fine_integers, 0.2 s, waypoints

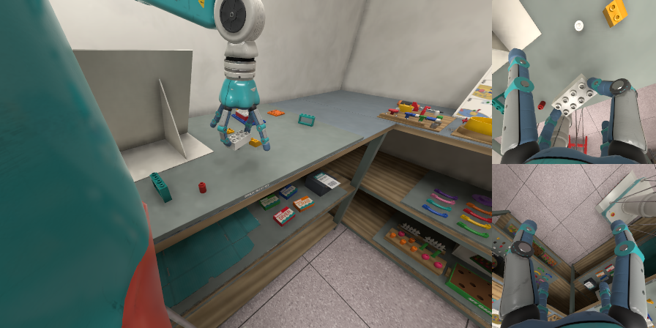R 456 -359 300, 0 0 -100, 1 100 0, 126, tips 0 -73 123, 72 0 123, 0 72 123, -72 0 123. L 343 367 106, 0 7 -100, 96 26 1, 57, tips 0 34 122, 85 0 118, 0 -36 123, -79 0 121. Base. Head 52 34. Camera 131 70 274, 51 65 -57, 78 -62 0
45556,-35939,29973,-133,-31402,51,12610,0,-7262,12319,7243,0,12326,0,7247,12324,-7246,0,12324,34302,36700,10622,-18749,-24601,-838,5664,0,3401,12227,8485,0,11765,0,-3603,12257,-7866,0,12077,0,0,0,9011,6019

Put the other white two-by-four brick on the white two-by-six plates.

45648,-36008,29924,-1,-31397,-2,12610,0,-7253,12323,7235,0,12329,0,7235,12329,-7235,0,12329,34387,36658,10615,-18743,-24591,-831,4234,0,270,10673,8556,0,11668,0,911,9667,-7832,0,12094,5020,70,-202,8828,6045
